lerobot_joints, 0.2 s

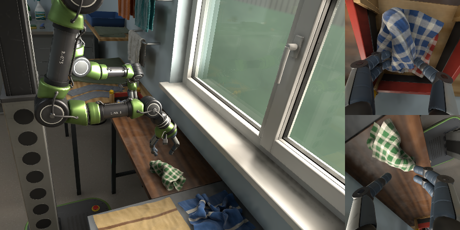R joints 1 -23 113 -11 -51 -155, 388 -232 122, 3 8 -100, -94 34 0, 47, tips 0 -33 146, 12 32 147, -12 31 147. L joints 14 -1 83 -40 -75 -96, 437 380 58, 0 0 -100, 1 100 0, 49, tips 0 33 146, 12 -33 147, -12 -32 147. Torso joints 779. Base. Camera -38 -1076 822, 41 77 -48, 90 -42 10
{"right_j1.pos": 1.2, "right_j2.pos": -22.6, "right_j3.pos": 113.0, "right_j4.pos": -10.9, "right_j5.pos": -51.2, "right_j6.pos": -155.5, "right_grip.pos": 37, "right_thumb_x.pos": 0.0, "right_thumb_y.pos": -32.7, "right_thumb_z.pos": 145.6, "right_index_x.pos": 11.5, "right_index_y.pos": 31.5, "right_index_z.pos": 146.5, "right_middle_x.pos": -11.5, "right_middle_y.pos": 31.4, "right_middle_z.pos": 146.7, "left_j1.pos": 14.2, "left_j2.pos": -0.9, "left_j3.pos": 83.2, "left_j4.pos": -39.9, "left_j5.pos": -74.7, "left_j6.pos": -96.2, "left_grip.pos": 39, "left_thumb_x.pos": 0.0, "left_thumb_y.pos": 33.4, "left_thumb_z.pos": 145.6, "left_index_x.pos": 11.5, "left_index_y.pos": -33.1, "left_index_z.pos": 147.1, "left_middle_x.pos": -11.5, "left_middle_y.pos": -32.5, "left_middle_z.pos": 146.9, "t1.pos": 778.9, "forward.pos": 0.0, "left.pos": 0.0, "turn_left.pos": 0.0}

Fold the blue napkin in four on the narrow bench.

{"right_j1.pos": 1.2, "right_j2.pos": -22.6, "right_j3.pos": 112.9, "right_j4.pos": -10.9, "right_j5.pos": -51.2, "right_j6.pos": -155.5, "right_grip.pos": 37, "right_thumb_x.pos": 0.0, "right_thumb_y.pos": -32.8, "right_thumb_z.pos": 145.5, "right_index_x.pos": 11.5, "right_index_y.pos": 31.8, "right_index_z.pos": 146.8, "right_middle_x.pos": -11.5, "right_middle_y.pos": 31.5, "right_middle_z.pos": 146.6, "left_j1.pos": 14.2, "left_j2.pos": -0.9, "left_j3.pos": 83.2, "left_j4.pos": -39.9, "left_j5.pos": -74.7, "left_j6.pos": -96.2, "left_grip.pos": 32, "left_thumb_x.pos": 0.0, "left_thumb_y.pos": 28.4, "left_thumb_z.pos": 145.6, "left_index_x.pos": 11.5, "left_index_y.pos": -27.1, "left_index_z.pos": 147.1, "left_middle_x.pos": -11.5, "left_middle_y.pos": -26.5, "left_middle_z.pos": 146.9, "t1.pos": 778.9, "forward.pos": 0.1, "left.pos": -0.1, "turn_left.pos": 0.0}
